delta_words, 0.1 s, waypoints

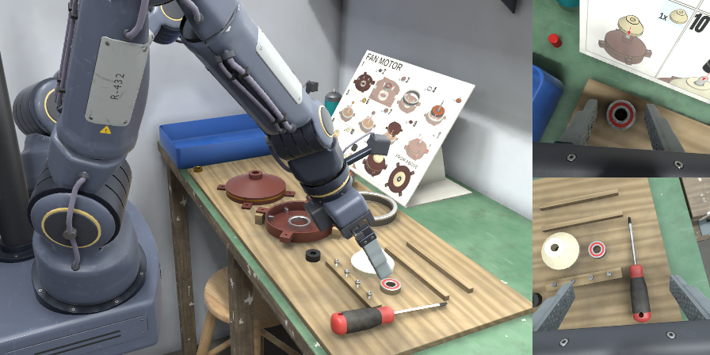R 143 433 712, 45 88 14, 30 0 -96, 110. L 121 532 1386, 38 86 33, 65 0 -76, 54. Base. Camera 568, 0 41 91, 100 0 0

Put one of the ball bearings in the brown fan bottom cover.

R near 1 tipaway 0 L down 2 near 1 tipaway 1 tipright 1 B500500501
